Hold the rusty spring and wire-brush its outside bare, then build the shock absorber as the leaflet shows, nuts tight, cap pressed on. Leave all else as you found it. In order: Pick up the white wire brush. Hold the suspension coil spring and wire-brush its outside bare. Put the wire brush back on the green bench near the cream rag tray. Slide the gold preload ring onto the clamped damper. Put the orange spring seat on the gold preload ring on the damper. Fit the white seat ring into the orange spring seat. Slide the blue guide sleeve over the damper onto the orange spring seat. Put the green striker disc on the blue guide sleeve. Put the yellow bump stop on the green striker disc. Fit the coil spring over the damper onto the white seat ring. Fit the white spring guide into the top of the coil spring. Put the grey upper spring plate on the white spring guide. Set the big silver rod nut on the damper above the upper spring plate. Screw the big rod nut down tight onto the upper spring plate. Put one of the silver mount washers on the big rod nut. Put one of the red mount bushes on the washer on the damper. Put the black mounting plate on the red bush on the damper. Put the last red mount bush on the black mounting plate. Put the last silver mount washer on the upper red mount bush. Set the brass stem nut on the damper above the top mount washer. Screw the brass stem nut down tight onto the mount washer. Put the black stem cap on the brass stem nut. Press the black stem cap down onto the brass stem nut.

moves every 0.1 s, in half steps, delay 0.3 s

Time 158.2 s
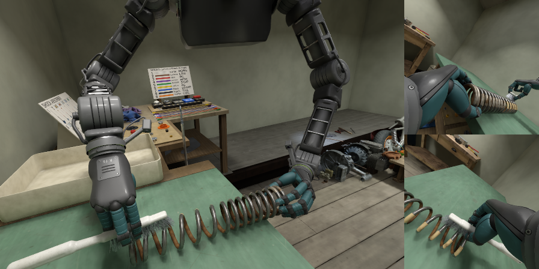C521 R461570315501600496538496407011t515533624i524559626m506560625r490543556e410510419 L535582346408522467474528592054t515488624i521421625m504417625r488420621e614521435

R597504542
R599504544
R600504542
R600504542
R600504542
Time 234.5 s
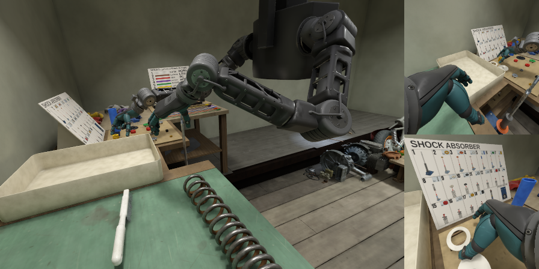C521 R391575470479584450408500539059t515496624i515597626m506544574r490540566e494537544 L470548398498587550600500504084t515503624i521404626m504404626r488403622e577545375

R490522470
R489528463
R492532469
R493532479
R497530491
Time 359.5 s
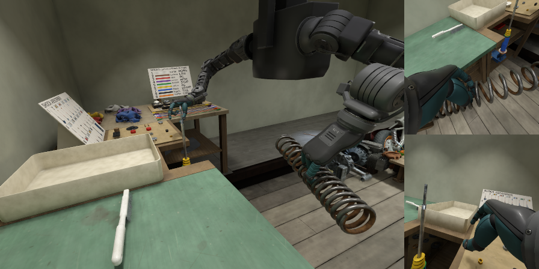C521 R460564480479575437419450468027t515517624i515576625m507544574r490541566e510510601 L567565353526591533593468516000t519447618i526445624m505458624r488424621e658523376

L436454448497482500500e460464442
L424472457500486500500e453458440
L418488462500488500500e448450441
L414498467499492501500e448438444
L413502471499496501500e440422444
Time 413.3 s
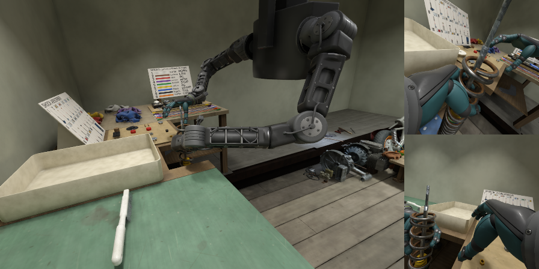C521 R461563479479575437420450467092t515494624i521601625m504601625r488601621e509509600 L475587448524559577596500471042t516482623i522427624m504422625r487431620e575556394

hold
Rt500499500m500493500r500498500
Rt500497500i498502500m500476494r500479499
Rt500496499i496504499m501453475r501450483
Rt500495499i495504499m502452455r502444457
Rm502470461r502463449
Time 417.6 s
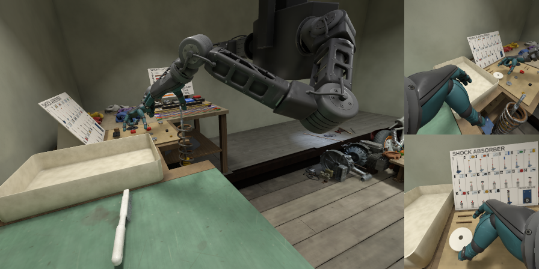C521 R408573478508579439401500488061t515495624i515599625m506543574r490540566e482490568 L467535407498587550600501503091t515506624i521401625m504400625r487401621e572534366

R501506493
R503514483
R505524470
R506532463
R506534469
R503534480
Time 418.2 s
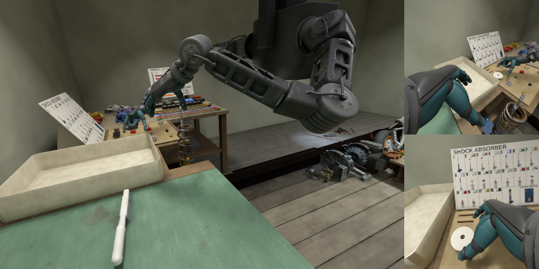C521 R408575475508579439401500488061t515495624i515599625m506543574r490540566e481494567 L467535407498587550600501503091t515506624i521401625m504400625r487401621e572534366

R502528490
R500524497
hold
R500504500
hold
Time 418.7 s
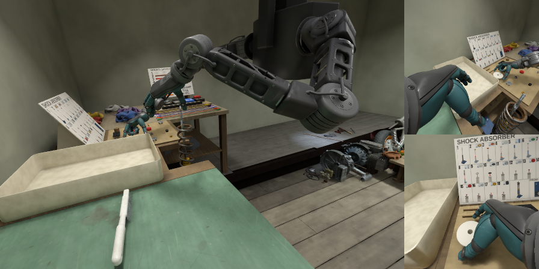C521 R409584470508579439401500488061t515495624i515599625m506543574r490540566e481502562 L467535407498587550600501503091t515506624i521401625m504400625r487401621e572534366

Rt500507500i500493500
hold
Rt500506500i500494500
Rt500506500i500494500
Rt500506500i500493500
Rt500506500i500493500
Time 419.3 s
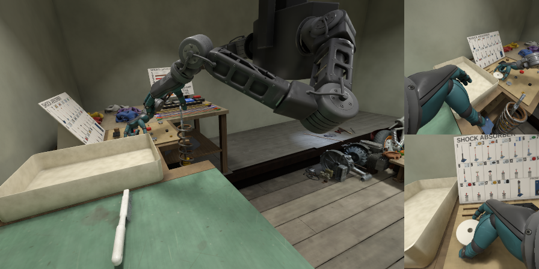C521 R409584470508579439401500488053t515500624i515593625m506543574r490540566e481503562 L467535407498587550600501503091t515506624i521401625m504400625r487401621e572534366

Rt500501500i500498500
Rt500507500i500493500r500500499
Rt500514500i500486500m500500497r500500497
Rt501520499i501481499
R500498500m500500497r500500497
R500486500t501520499i502481499m500500497r500500497
R500472500m500500497
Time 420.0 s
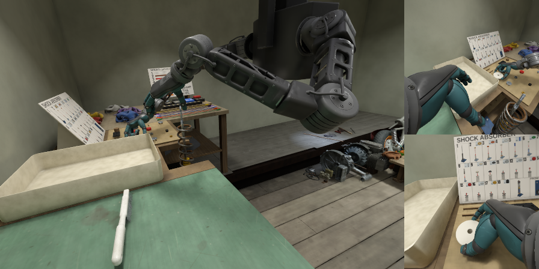C521 R409584470508579439401500488043t515506624i515586625m506543572r490540564e481503562 L467535407498587550600501503091t515506624i521401625m504400625r487401621e572534366

R508452500m500500497r500500497e501472521
R521438499m500500497r500501497e505468531
R544434496e512476544
R565434492m500500497r500501497e521480555
R578434491
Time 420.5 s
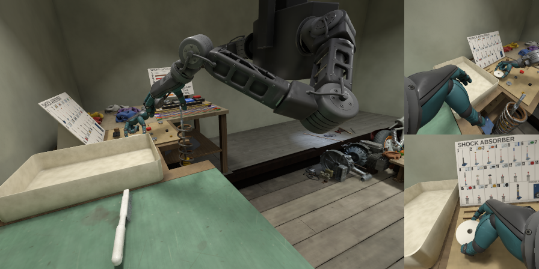C521 R410576470508579439401500488043t515507624i516586625m506544568r490540560e482497567 L467535407498587550600501503091t515506624i521401625m504400625r487401621e572534366

R578430491m500501497r500501498
R578432491
R576432490
R577434487
R577436484e510476518
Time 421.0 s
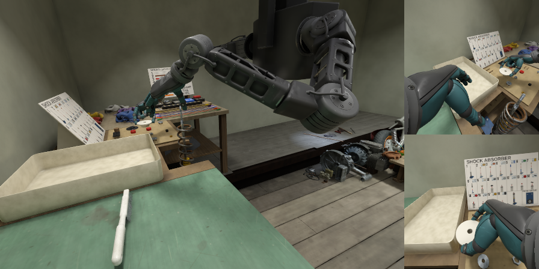C521 R427560468507579439401500488043t515507624i516586625m506544564r490542556e487494578 L467535407498586550600501503091t515506624i521401625m504400625r487401621e572534366

R578436480e506474511
R578438477
R578440468
R577444461
R573452448
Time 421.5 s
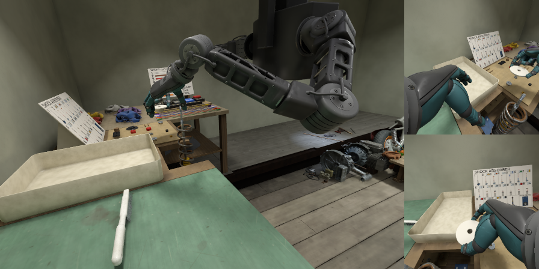C521 R450540464507579439401500488043t515507624i516586625m506545563r490542556e490488585 L467535407498586550600501503091t515506624i521401625m504400625r487401621e572534366

R564464437e467484440
R547486431e464492429
R532506435t503519499r500501500e470500435
R519524459e481512455
R506524483e493512479
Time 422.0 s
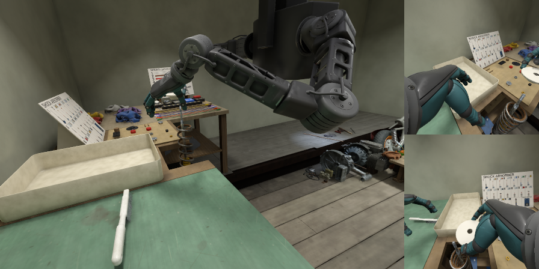C521 R469527451507579439401500488043t515507624i516586625m506545563r490542556e483484572 L467535407498587550600501503091t515506624i521401625m504400625r487401621e573533367

R501516496e497506494
hold
hold
hold
R499508501
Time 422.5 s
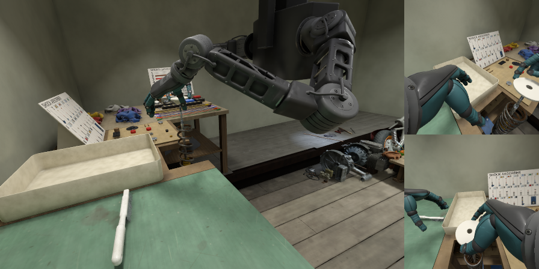C521 R472532443508579439401500488043t516506624i516585626m506545563r490543556e481486566 L467535407498587550600501503091t515506624i521401625m504400625r487401621e572534366

R499518501
R499530501
R500538500t500520498i500481498
R500548500
R500554500e500524494
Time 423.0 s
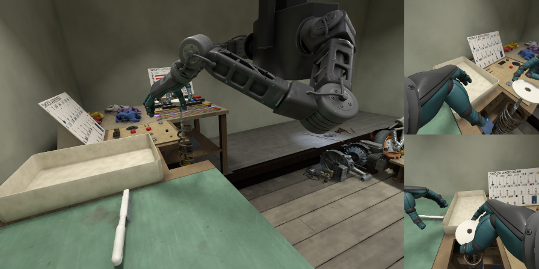C521 R472536443508579439401500487043t516506624i516585626m506545563r490543556e481488566 L467535407498587550600501503091t515506624i521401625m504400625r487401621e572534366

R500544500
R500526500
R501514501
hold
R500500500
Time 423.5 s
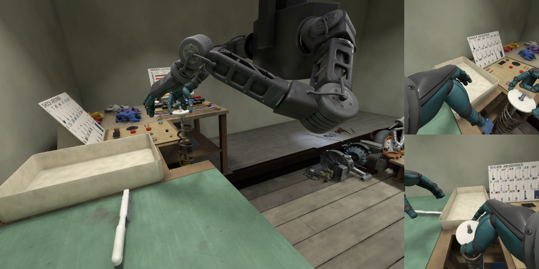C521 R472546443508579439401500487043t516507624i514585625m506545563r490543556e481493565 L467535407498587550600501503091t515506624i521401625m504400625r487401621e572534366

hold
Rt500519499i503481499
R497508500
R496518499
R499528499
R501534499
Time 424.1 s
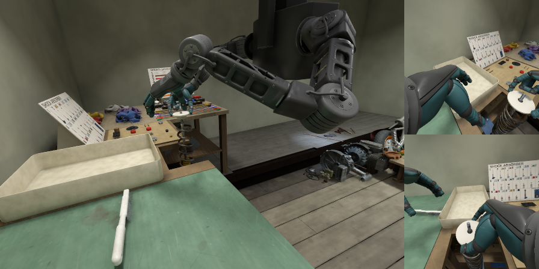C521 R472548443508579439401500487043t515507624i515586625m506545563r490543556e481494565 L467535407498587550600501503091t515506624i521401625m504400625r487401621e572534366

R500542500e501520493
R500542500e501518493
R500534500e501516496
R500526500e501514496
Re500506497
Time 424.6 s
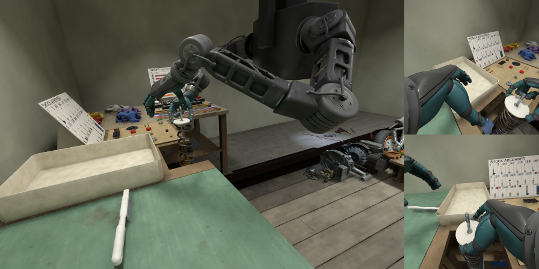C521 R472558443508579439401500487043t515506624i516585626m506545563r490543556e481499563 L467535407498587550600501503091t515506624i521401625m504400625r487401621e572534366

hold
R500502500
hold
Rt501515500i500486499
Rt500505500i500495500
Rt500499500i500501500
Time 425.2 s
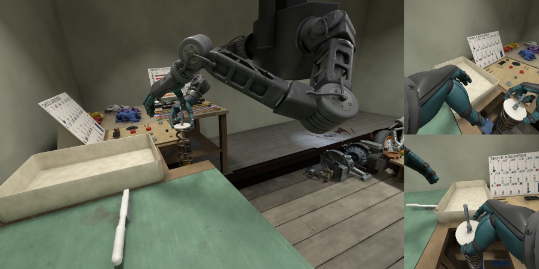C521 R472561443508579439401500487043t515506624i516585626m506545563r490543556e481501563 L467535407498587550600501503091t515506624i521401625m504400625r487401621e572534366

R500502500t500497500i501503500
Rt499495500i500505500
Rt500491500i500511500m500499505r500498504
Rt500493500i499509500m500500506r500499505
Rt500497500m500500506r500499505
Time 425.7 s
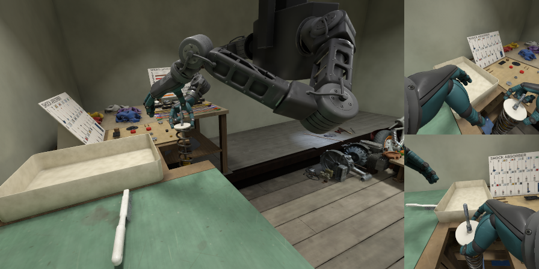C521 R472561443508579439401500488049t515502624i516588626m506545563r490543556e481501563 L467535407498587550600501503091t515506624i521401625m504400625r487401621e572534366

R500498500m500500506r500499505
R500492503t500501500m500499505r500499505
R499484507r500499504
R497472517m500500502
R497462528
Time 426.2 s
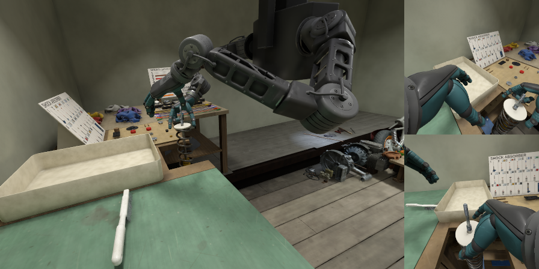C521 R472561443508579439401500488058t515497624i515597626m506544572r490541564e481501563 L467535407498587550600501503091t515506624i521401625m504400625r487401621e572534366

R495462538
R495468544e516474548
R497476534e514478537
R498486521e510488524
R500494508e504494510
